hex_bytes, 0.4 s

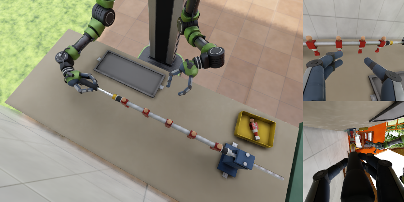R -308 758 363, 91 0 -42, 42 0 91, 19, tips 0 -19 144, 12 18 146, -12 17 146. L 108 710 326, -58 34 -74, -79 0 62, 51, tips 0 35 145, 12 -34 147, -12 -34 147. Base. Camera 889, -1 94 35, 100 1 0

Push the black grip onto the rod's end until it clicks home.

8007FF86C800800800F7D8008087F380080080080080080080781380180080080096F8008008008008008008008008007FF7FD7FC
